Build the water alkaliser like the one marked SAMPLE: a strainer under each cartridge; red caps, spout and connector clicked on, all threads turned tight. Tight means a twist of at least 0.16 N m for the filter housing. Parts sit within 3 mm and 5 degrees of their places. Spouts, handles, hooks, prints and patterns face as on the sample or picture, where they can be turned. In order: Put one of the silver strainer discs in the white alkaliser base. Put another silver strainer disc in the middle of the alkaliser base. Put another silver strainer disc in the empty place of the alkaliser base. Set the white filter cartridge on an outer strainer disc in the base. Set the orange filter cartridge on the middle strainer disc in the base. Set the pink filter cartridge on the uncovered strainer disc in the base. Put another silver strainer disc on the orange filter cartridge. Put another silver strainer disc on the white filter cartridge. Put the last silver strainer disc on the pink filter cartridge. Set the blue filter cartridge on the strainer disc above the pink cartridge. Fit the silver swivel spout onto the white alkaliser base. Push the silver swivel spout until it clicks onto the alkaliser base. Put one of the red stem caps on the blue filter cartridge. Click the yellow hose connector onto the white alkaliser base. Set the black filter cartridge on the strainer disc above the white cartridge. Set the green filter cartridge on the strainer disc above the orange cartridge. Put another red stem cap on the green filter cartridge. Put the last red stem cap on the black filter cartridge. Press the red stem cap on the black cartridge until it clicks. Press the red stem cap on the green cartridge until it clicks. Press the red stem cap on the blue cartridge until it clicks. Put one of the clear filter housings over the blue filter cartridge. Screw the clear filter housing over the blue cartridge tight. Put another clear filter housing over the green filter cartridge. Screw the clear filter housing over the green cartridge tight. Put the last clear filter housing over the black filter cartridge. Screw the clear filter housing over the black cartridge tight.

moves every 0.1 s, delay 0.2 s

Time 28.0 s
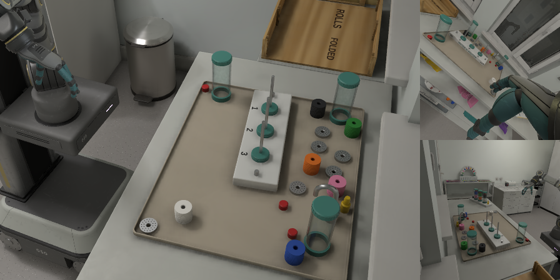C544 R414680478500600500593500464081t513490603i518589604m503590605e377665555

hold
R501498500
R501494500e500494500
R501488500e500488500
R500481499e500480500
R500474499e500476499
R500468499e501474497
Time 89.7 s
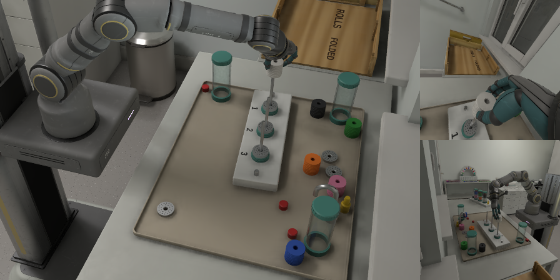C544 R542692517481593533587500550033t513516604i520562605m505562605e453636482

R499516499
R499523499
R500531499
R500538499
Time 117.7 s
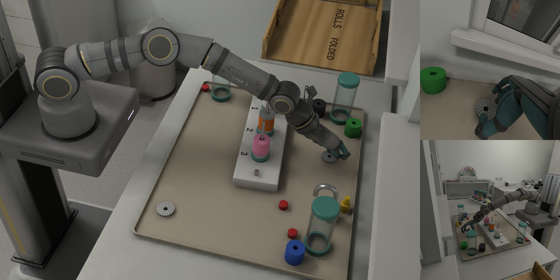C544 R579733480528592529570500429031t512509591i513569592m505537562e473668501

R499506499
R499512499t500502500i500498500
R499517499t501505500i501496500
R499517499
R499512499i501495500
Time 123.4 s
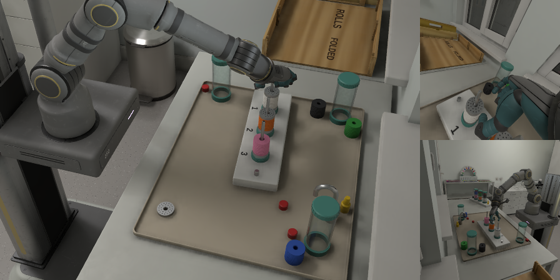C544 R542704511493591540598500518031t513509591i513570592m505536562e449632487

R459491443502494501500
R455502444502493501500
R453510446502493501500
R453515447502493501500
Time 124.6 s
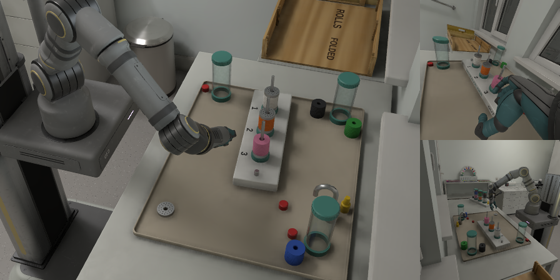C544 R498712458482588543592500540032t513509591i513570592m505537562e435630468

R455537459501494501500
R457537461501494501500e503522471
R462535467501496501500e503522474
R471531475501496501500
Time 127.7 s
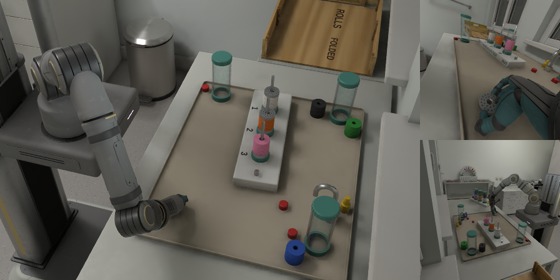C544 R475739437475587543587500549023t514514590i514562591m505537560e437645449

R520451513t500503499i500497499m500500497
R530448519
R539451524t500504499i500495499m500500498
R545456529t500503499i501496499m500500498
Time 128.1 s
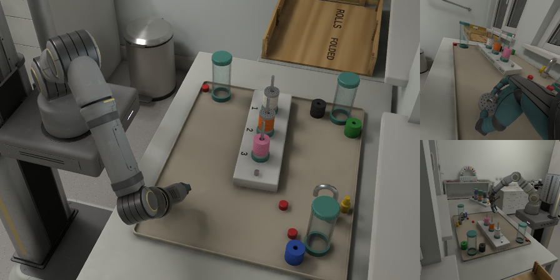C544 R478728438475587543587500549022t514515591i514563591m505537557e436640454

R549461531m500501498
R552465533m500501499
R554469534
R555472534
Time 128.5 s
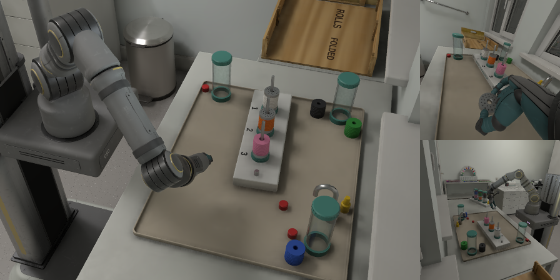C544 R491713447475587543587501550022t514515590i514563591m505537554e437634461

R555475535
R556478535
R556482536i500495499
R555486534t500504499i500494498
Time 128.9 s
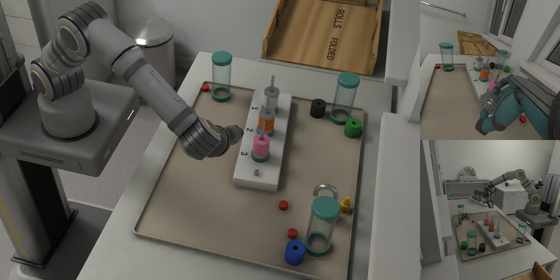C544 R509703459475587543587501550023t514515590i514563591m505538554e442634466

R548492530t500505499i500493498m500500499
R537498524t500506499i501492498
R524502516t500507499
R513503508t500506499
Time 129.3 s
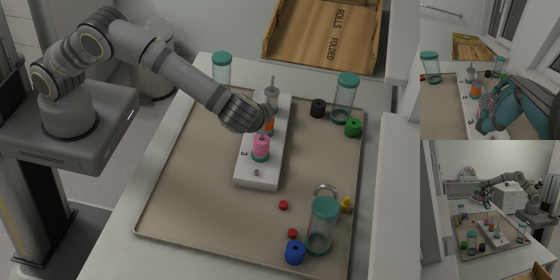C544 R527698470475587543587501550022t514515590i514563591m505538554e450639469

Rt500503499i500495499
R501500500i500496499
Rm500500501
hold
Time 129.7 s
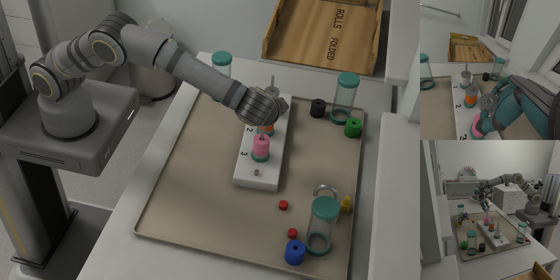C544 R533699475475587543587500550022t513515591i514563591m505538553e454642469

hold
hold
hold
R499500499
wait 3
R499502500
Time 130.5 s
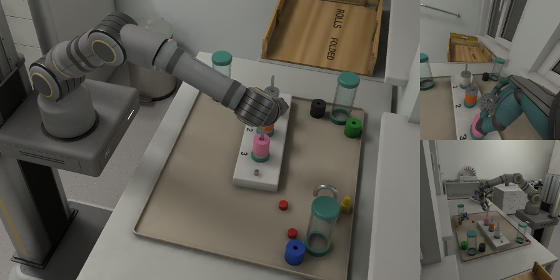C544 R533699475475587543587500549023t513515591i513563591m505538554e453642469

R498506500
R497509500
R498510499
R499512499
R500515499
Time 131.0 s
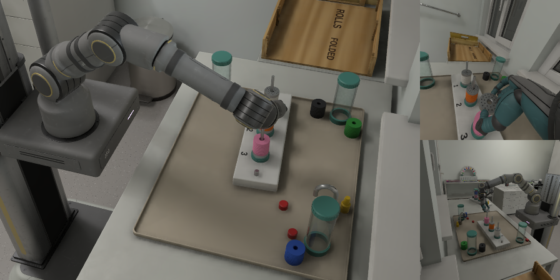C544 R532701475475587543587500550023t513515591i513563591m505538554e453642469

R500523500
R500530500t500502499i500497499
R500532500t500501500i500499500
R500529500t500499500i500501500
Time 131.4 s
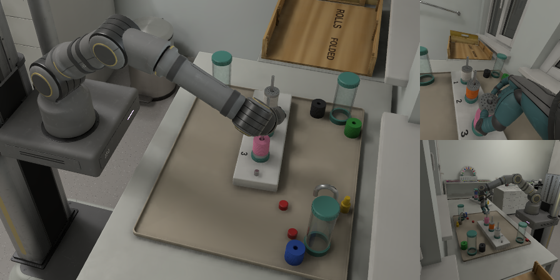C544 R532707474475587543587500550023t513515591i513563591m505538554e454643468

R500520500t500498500i500501500
Rt500498500i500502500
Rt499497500i500502500
Rt499495501i499505500m500500501
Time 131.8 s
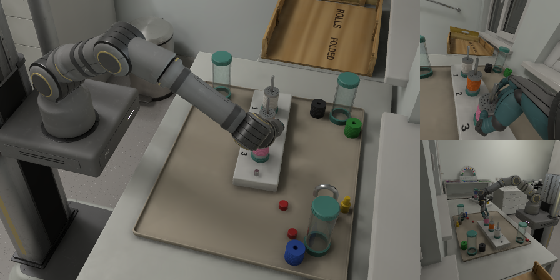C544 R532716475475587543587500550025t513514591i513565592m505538554e456646467

Rm500499504
Rt500497500m500499506
R500498498m500499506
R504493492m500500504
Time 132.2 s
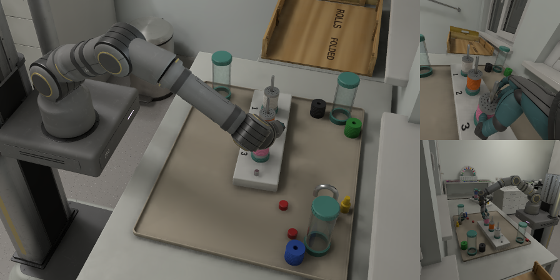C544 R532716475475587543587500550032t513509591i513569592m505537557e456647467

R508487484m500500503
R512482476
R514480473
R510484479
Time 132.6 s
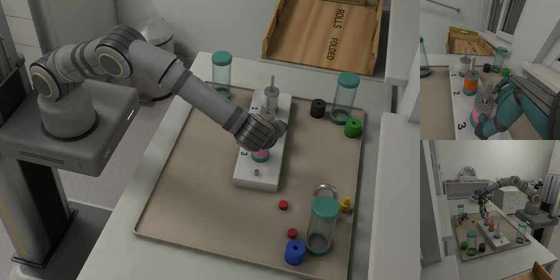C544 R534713471475587543587500550032t513509591i513570592m505536562e457649466

hold
hold
hold
hold
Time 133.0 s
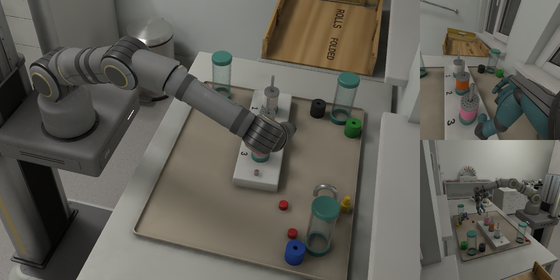C544 R537709466475587543587500550032t513509591i513570592m505536562e459653464

Rt500500501i500501501m500500501
R500499500t501497506i501505507m500501510
Rt501491511i502512512m499511528
Rt500485511i505516511m499537540
Rt499484507i506513506m500549533
Rt500489503m501542517
Rt500496500i503502500m501525502
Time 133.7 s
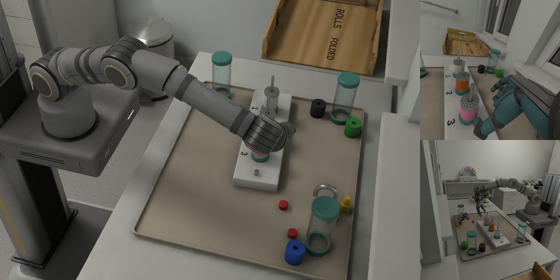C544 R537709466475587543587500550050t514501601i514582603m504545589e459653464

Rt500498500i502500500m501510499
hold
hold
Rm500501500
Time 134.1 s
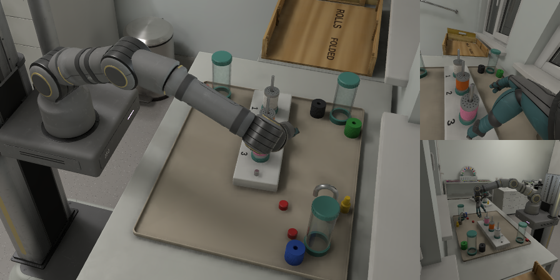C544 R537709466475587543587500550081t513491603i519589604m505588605e459653464

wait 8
R503494493498504499500t500507501i500495501m500498500
R506489486496509498500t500513501i500489501m500492500
R509481476493517497500t500516501i500486501m500488500
R510476471491523496500t499513500i500488500m500488500
R510473467488527496500t499506500i500490500m500488500
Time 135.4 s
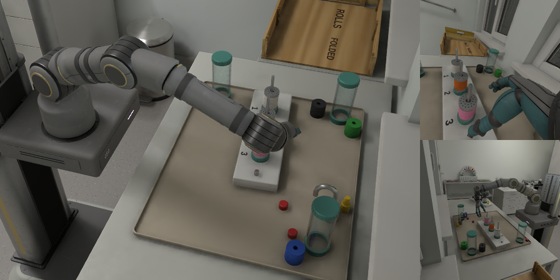C544 R538708464477588543589500546078t513495604i520584605m505587605e458652464

R509473466486530497500t500505500i500496500m500495500
R508474466485531498500t500503500i500497500m500495500
R506476466485531499500t500503500i500499500m500499500
R505477466485531501500t500507500i500497500m500497500
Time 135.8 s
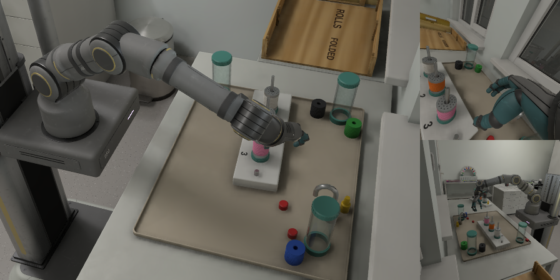C544 R542700454492593536598500520053t513507604i520571605m505573605e454644467

R505478465485531502500t500501500i500500499m500499500
R506478464486532503500t500505500i500497500m500497500
R506478461486532504500t500498500i500501500
R505479456486531505500t500498500
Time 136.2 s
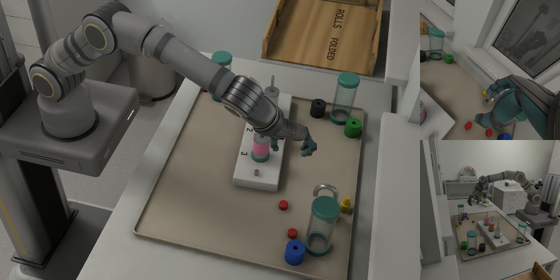C544 R544693442502598521599501485045t513512604i520569605m505571605e451637473

R505482450487529506500i500501500
R505490443490521505500
R504502438
R502523442
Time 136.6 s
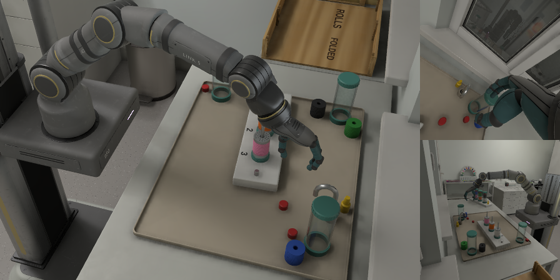C544 R546686428502600505587501451046t513511604i520569605m505569605e455639478

R500541452
R499557468
R499564481
R500567491
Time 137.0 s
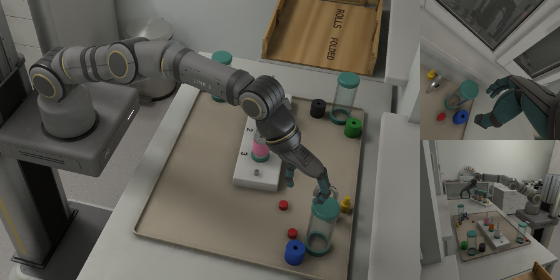C544 R548693407499600500582501442047t513510604i520569605m505569605e462658464

R500565497
R500555499
R499543500
R499526500
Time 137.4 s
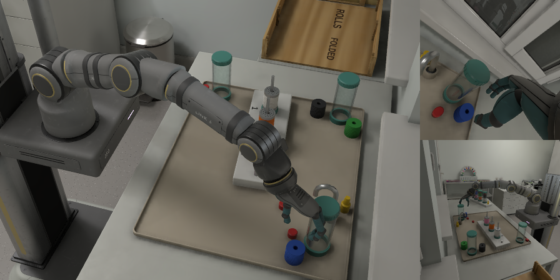C544 R548714404500600500582500442047t513510604i520569605m505569605e463661464

hold
hold
hold
hold
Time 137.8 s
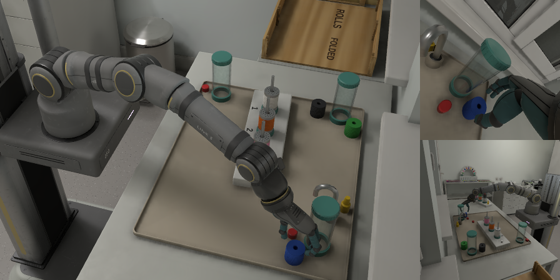C544 R548723404500600500582500443047t513510604i520569605m505569605e464663464

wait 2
R501506501
R501513501t500503500i500497500m500497500
R501519501t500505500i500495500m500495500
R500519501t500505500i500495500m500495500
R500514500t500505500i500495500m500495500
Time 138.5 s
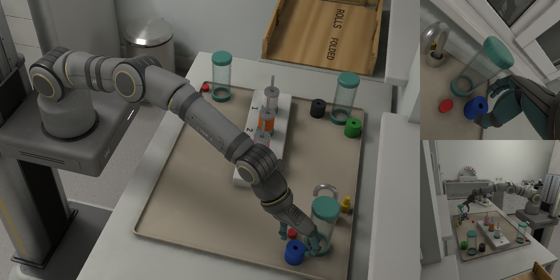C544 R548725404500600500582500443046t513510604i520569605m505569605e464663464

Rt500504500i500495500m500495500
Rt500499500i500495500m500495500
Rt500499500i500499500m501500500
Rt501507499i500498499m500498499
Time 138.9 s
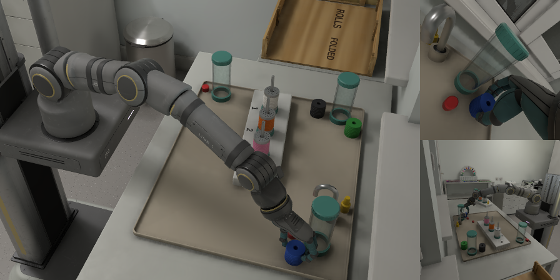C544 R548730404500600500582500443036t513514605i520562605m505562605e465665464

Rt501515497i499496499m500496498
Rt502519497i499493499m500493498
R500498500t501517497m500493498
R500491500i499491499m500492498e501497504
